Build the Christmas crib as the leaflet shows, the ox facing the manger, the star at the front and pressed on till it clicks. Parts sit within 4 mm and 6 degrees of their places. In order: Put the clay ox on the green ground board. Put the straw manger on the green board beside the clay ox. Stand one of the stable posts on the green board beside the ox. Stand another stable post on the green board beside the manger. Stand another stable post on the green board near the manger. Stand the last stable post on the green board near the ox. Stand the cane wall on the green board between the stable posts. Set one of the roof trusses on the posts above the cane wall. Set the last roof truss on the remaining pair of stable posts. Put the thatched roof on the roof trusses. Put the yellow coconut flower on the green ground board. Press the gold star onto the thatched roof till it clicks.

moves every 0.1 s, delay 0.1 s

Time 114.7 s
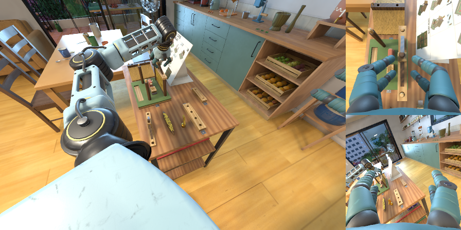C551 R584536287497518598594534496112t519434631i519566631m481566631r481434631e599589193 L482581415480584551593500536035t518525631i519475631m481475631r481525631e434550339 E549550

R541500446485508495500 L529480472500515500500
R537504443485508494500 L535483469500518500500
R534508442485508494500 L538486467500521500500
R532510443485508494500 L540486466500522500500
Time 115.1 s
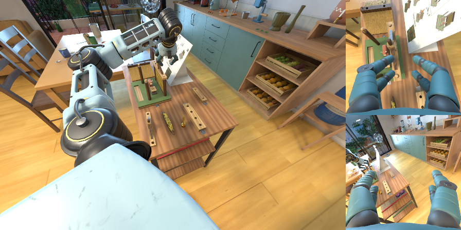C551 R599537268508535593595525482112t519434631i519566631m481566631r481434631e602583179 L494574405491583554599500516036t518526631i519474631m481474631r481526631e434549340 E549550

R534509445484508494500 L541486467500522500500
R538507448484508494500 L541486467499522500500
R541505450484508494500 L541486467499522500500
R542505451484508495500 L541487467499522499500
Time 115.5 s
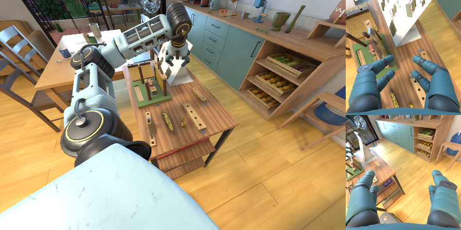C551 R612540249519550584594514470112t519434631i519566631m481566631r481434631e601579167 L509569394506583555599501489036t518526631i519474631m481474631r481526631e437548341 E549550

R539506454485508495500e495484472 L541486467500522499500
R535507458487507495500e492484471 L541486467500522499500e515492505
R527507467489506496500 L540486467500522500500
R519506477492504497500 L540487467499523500500
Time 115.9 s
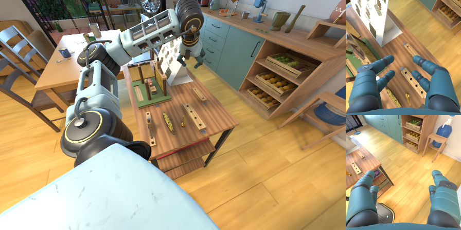C551 R624542236528561574592504462112t519434631i519566631m481566631r481434631e599575160 L522565383519583552594500465036t518526631i519474631m481474631r481526631e441547343 E549550

R510504488495503498500 L540487467499523500500
L540487468499522500500
R501500498 L540486468500522499500
L540486468500522499500
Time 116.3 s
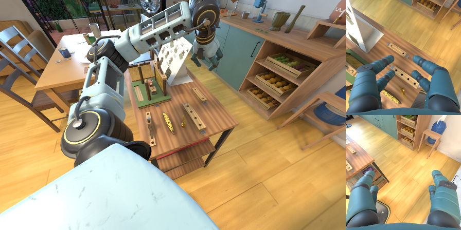C551 R628543231531564570591500459112t519434631i519566631m481566631r481434631e598574156 L537561372531584544581501441036t518526631i519474631m481474631r481526631e448544345 E549550

L540486468500523499500
L540487468500522500500
L538488470499521500500
L534489473500519499500
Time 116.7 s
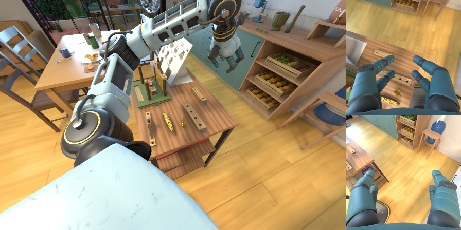C551 R628543231532564570591500459112t519434631i519566631m481566631r481434631e598573156 L554556359543584533560501420036t518526631i519474631m481474631r481526631e461542346 E549550

L526491479500515499500
L517493485500510499500
L509496492
L503498496e502496499
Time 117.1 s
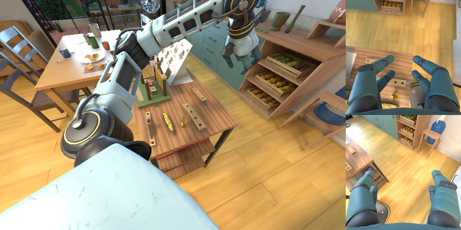C551 R628543231532564570591500459112t519434631i519566631m481566631r481434631e598573156 L562553353548584526547500412036t518526631i519474631m481474631r481526631e467540346 E549550

L500499499500501500500
L498499500
hold
hold
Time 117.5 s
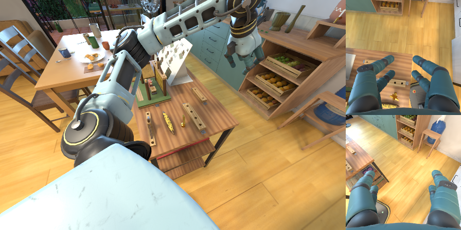C551 R628543231532564570591500459112t519434631i519566631m481566631r481434631e598573156 L562553353548584526546500411036t518526631i519474631m481474631r481526631e467539346 E549550

hold
L498500500
R497499499 L497501501
hold
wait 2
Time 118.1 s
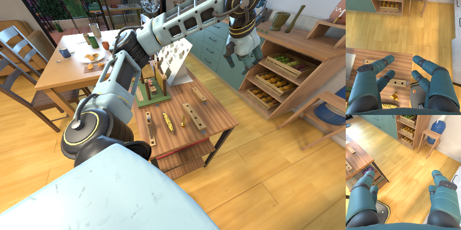C551 R628543231532564570591500459112t519434631i519566631m481566631r481434631e598573156 L561553353548584526546500411036t518526631i519474631m481474631r481526631e466539346 E549550

hold
B499501500
B492504498
B480508495
L495498499500500499500 B468514492
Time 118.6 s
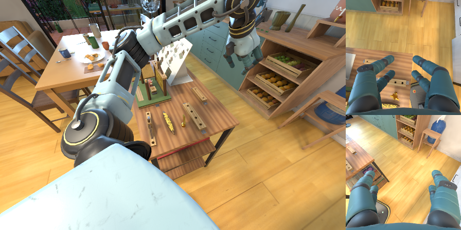C551 R627544231531565570591500459112t519434631i519566631m481566631r481434631e596573155 L561554353547584525546501411036t518526631i519474631m481474631r481526631e464539345 E549550

B458519490
R494497499 B450522488
B444524487
B442526487
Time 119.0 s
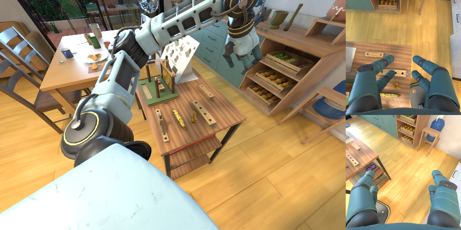C551 R627543231532564570591500459112t519434631i519566631m481566631r481434631e598573156 L561553353548584526546500411036t518526631i519474631m481474631r481526631e465540346 E549550

B444526487
B448524487
B454520489
B463516491
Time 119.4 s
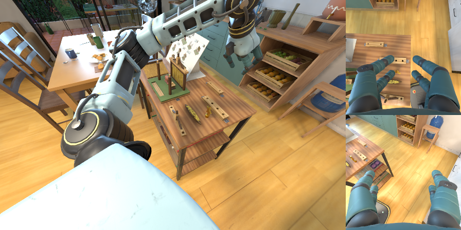C551 R628543231532564570591500459112t519434631i519566631m481566631r481434631e602573157 L562553353548584526546500411036t518526631i519474631m481474631r481526631e469540347 E549550

B474511494
B486506496
B495504499
B500507499
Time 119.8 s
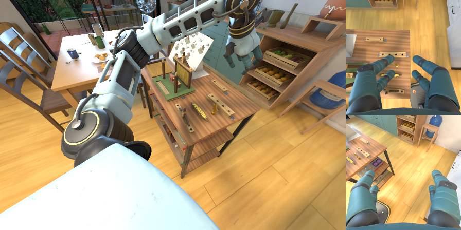C551 R628543231532564570591500459112t519434631i519566631m481566631r481434631e599573156 L562553353549584526546500411036t518526631i519474631m481474631r481526631e467540346 E549550

B501513497
B500521495
B499529494
B499536493
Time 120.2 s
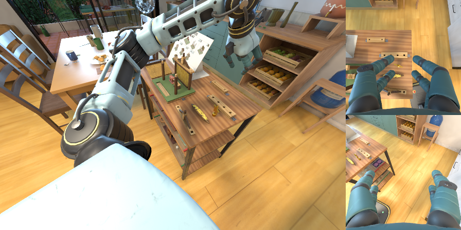C551 R627543231532564570591500459112t519434631i519566631m481566631r481434631e597573157 L561553353548584526546500411036t518526631i519474631m481474631r481526631e465540346 E549550

B499542491
L500500501 B499548490
B500553488
B500558487
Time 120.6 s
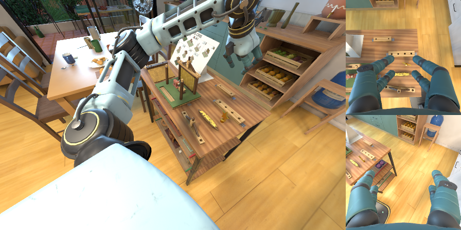C551 R627543231532564570591500459112t519434631i519566631m481566631r481434631e600573155 L561553353548584526546500411036t518526631i519474631m481474631r481526631e467540344 E549550

B499562487
B499566486
B500568485
B500570485
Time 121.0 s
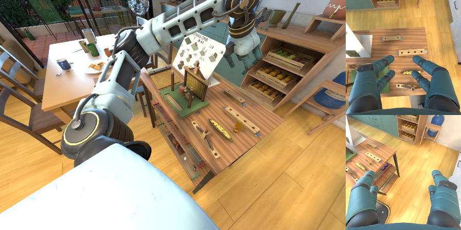C551 R627543231532564570591500459112t519434631i519566631m481566631r481434631e601573154 L561553353548584526546500411036t518526631i519474631m481474631r481526631e468540343 E549550

B499572485
B499573485
B500573484
B500571485
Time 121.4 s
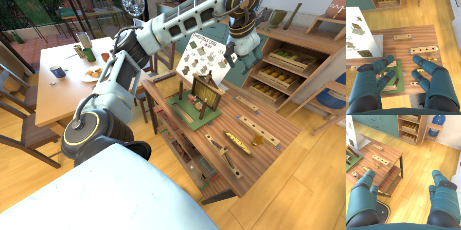C551 R628543231532564570591500459112t519434631i519566631m481566631r481434631e601573154 L562553353548584526546500411036t518526631i519474631m481474631r481526631e468540343 E549550

B499569485
B499567486
B500564486
B500560487
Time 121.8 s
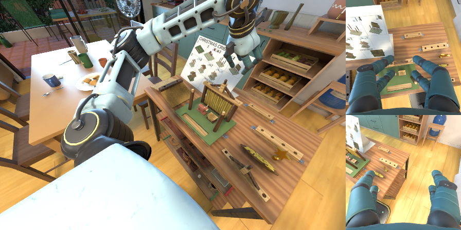C551 R628543231532564570591500459112t519434631i519566631m481566631r481434631e601573154 L562553353548584525546500411036t518526631i519474631m481474631r481526631e468540343 E549550

B499556488
B499551489
B500545490
B500538492
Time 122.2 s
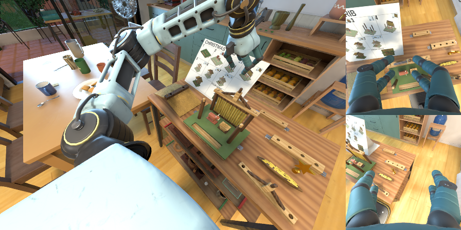C551 R628543231532564570591500459112t519434631i519566631m481566631r481434631e600573154 L562553353548584525546500411036t518526631i519474631m481474631r481526631e468540343 E549550

B499532494
B499525495
B500518496
B500510497
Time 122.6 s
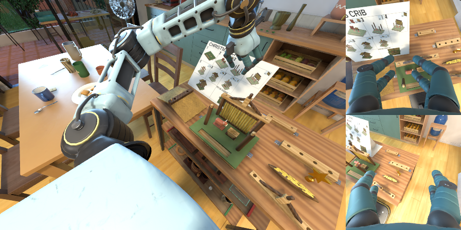C551 R628543231532564570591500459112t519434631i519566631m481566631r481434631e599573155 L562553353548584525546500411036t518526631i519474631m481474631r481526631e467540344 E549550

hold
hold
hold
hold
